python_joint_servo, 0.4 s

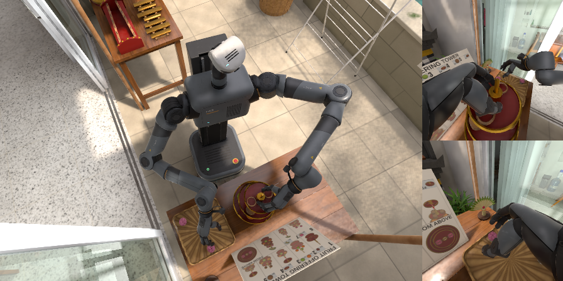R joints 22 44 -37 113 5 -76 114, 631 -198 161, 44 36 -82, 63 -77 0, 54, tips 16 11 124, 27 82 125, 6 82 125, -13 40 66. L joints 84 76 -78 114 127 -36 18, 538 50 301, -35 -52 -77, -82 57 -1, 44, tips 17 -17 123, 26 -77 125, 6 -77 124, -13 -41 64. Torso joints 626. Base. Camera 616 -182 1335, -36 8 -93, 28 96 -3
right.servo_j([0.386, 0.773, -0.646, 1.966, 0.093, -1.325, 1.989])
right.gripper.move(0.054)
right.move_thumb(0.016, 0.011, 0.124)
right.move_index(0.027, 0.082, 0.125)
right.move_middle(0.006, 0.082, 0.125)
right.move_ring(-0.013, 0.040, 0.066)
left.servo_j([1.461, 1.333, -1.363, 1.985, 2.219, -0.630, 0.311])
left.gripper.move(0.044)
left.move_thumb(0.017, -0.017, 0.123)
left.move_index(0.026, -0.077, 0.125)
left.move_middle(0.006, -0.077, 0.124)
left.move_ring(-0.013, -0.041, 0.064)
torso.move(0.626)
base.move(0.000, 0.000, 0.000)

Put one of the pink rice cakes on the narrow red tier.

right.servo_j([0.410, 0.761, -0.680, 1.813, 0.081, -1.297, 2.019])
right.gripper.move(0.046)
right.move_thumb(0.017, 0.015, 0.124)
right.move_index(0.027, 0.079, 0.125)
right.move_middle(0.006, 0.079, 0.125)
left.servo_j([1.465, 1.486, -1.365, 2.018, 2.214, -0.631, 0.361])
left.gripper.move(0.043)
left.move_middle(0.006, -0.076, 0.124)
left.move_ring(-0.013, -0.041, 0.066)
